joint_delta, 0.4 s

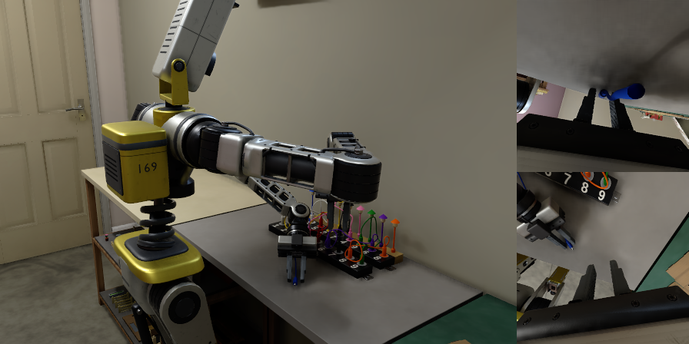R joints 80 68 -83 124 86 -90 20, 354 -263 196, -1 0 -100, 58 -81 0, 25. L joints 62 0 -108 59 138 -52 79, 308 -154 15, -53 -63 -57, 76 -65 0, 25. Torso joints 472. Base. Camera -415 -1078 643, 53 81 -27, 84 -55 -1

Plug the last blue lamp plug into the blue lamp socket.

R500500500499501500499500 L499500500498500500499475 B500500500
